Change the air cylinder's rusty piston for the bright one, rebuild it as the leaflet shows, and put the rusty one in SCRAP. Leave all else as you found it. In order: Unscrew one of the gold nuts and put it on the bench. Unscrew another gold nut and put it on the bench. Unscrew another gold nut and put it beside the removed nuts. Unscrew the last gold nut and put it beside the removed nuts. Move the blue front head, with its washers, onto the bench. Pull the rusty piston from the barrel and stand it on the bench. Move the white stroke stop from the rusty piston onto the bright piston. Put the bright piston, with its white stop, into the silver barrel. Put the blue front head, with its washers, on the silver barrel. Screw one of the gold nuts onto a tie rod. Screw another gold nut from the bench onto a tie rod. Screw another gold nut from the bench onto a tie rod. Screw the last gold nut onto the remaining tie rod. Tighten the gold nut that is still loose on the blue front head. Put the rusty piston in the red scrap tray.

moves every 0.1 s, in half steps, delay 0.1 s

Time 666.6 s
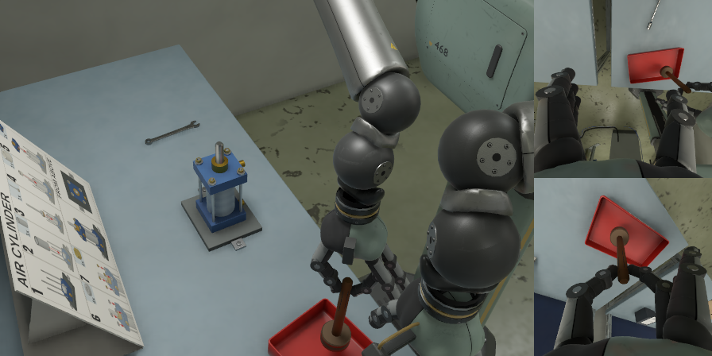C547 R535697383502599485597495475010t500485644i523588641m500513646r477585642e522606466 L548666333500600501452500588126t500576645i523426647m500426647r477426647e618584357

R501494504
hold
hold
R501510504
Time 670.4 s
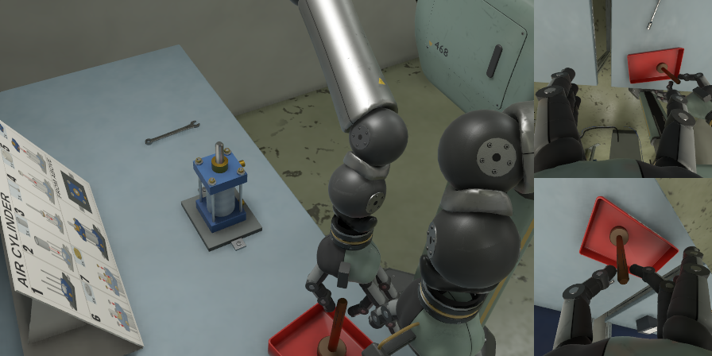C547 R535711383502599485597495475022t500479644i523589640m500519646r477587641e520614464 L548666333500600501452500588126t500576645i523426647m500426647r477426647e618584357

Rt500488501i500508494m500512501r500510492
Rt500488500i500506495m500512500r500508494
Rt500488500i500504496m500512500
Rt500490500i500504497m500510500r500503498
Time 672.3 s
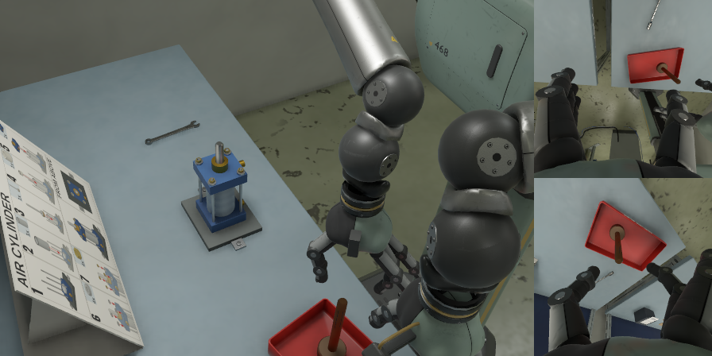C547 R537695386501599485597495475069t500456645i523602630m500543647r477601631e520605468 L548666333500600501452500588126t500576645i523426647m500426647r477426647e618584357

R545464558e490468531
R548464563e490470531
R547466561
R539470551
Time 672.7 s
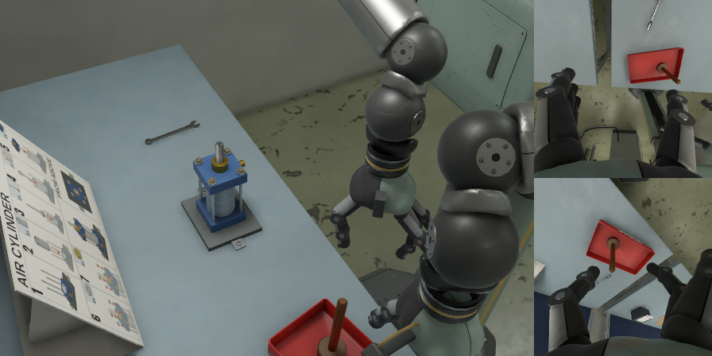C547 R547687398501599484597495475069t500456645i523602630m500543647r477601631e517598476 L548666333500600501452500588126t500576645i523426647m500426647r477426647e618584357

R530476541
R519484528
R509492514
R503498505
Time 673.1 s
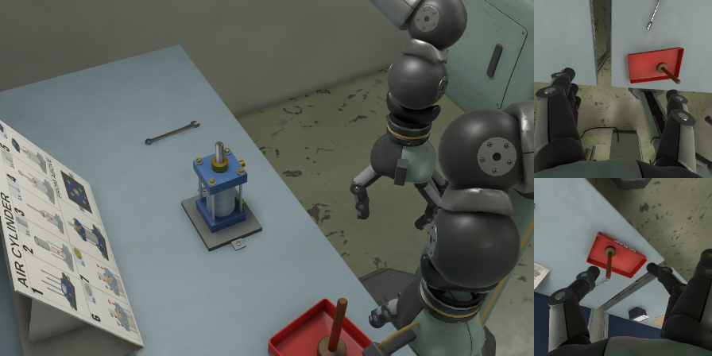C547 R553682406501599484597495475069t500456645i523602630m500543647r477601631e515595480 L548666333500600501452500588126t500576645i523426647m500426647r477426647e618584357

hold
hold
hold
hold
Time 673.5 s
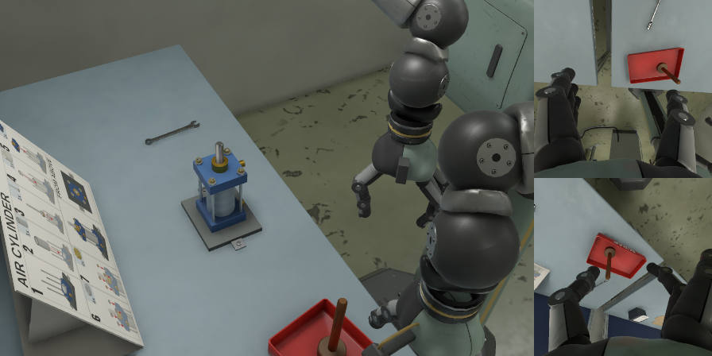C547 R553682406501599485597495475069t500456645i523602630m500543647r477601631e515595480 L548666333500600501452500588126t500576645i523426647m500426647r477426647e618584357

hold
hold
hold
hold
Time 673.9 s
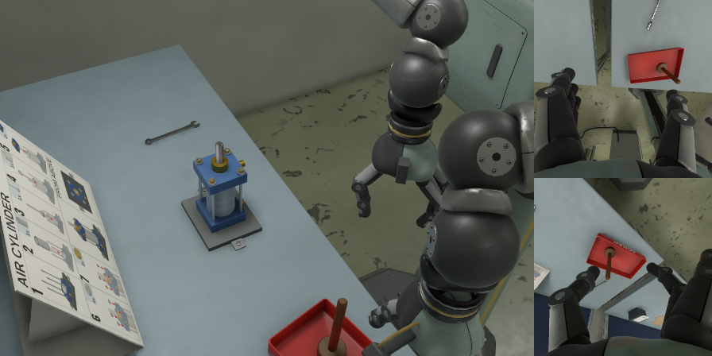C547 R553682406502599485597495475069t500456645i523602630m500543647r477601631e515595480 L548666333500600501452500588126t500576645i523426647m500426647r477426647e618584357

hold
hold
hold
hold
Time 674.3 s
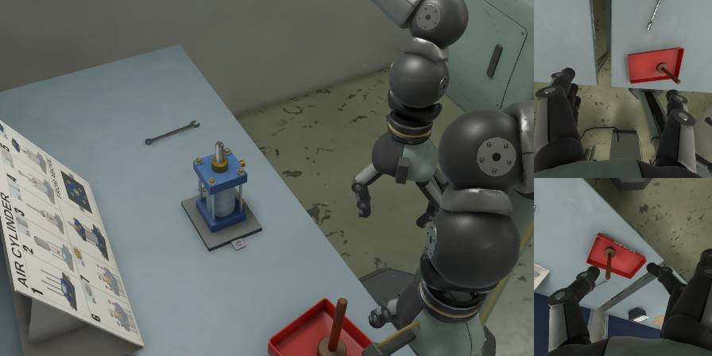C547 R553682406502599485597495475069t500456645i523602630m500543647r477601631e515595480 L548666333500600501452500588126t500576645i523426647m500426647r477426647e618584357

done
